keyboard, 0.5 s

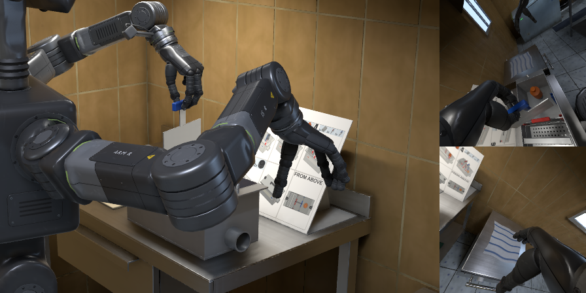R 157 450 1240, 0 100 0, 87 0 49, 96, tips 15 -12 123, 21 106 124, 4 106 125, -13 107 122, -28 104 102. L -85 406 1687, -1 100 1, -85 -1 53, 7, tips 15 -35 124, 24 -57 125, 6 -57 125, -10 -42 56, -22 -42 51. Base. Camera 723, 0 29 96, 100 -1 0

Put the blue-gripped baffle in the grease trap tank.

R> d1 L> d42 f15 s49 k2 e14 j1 x7
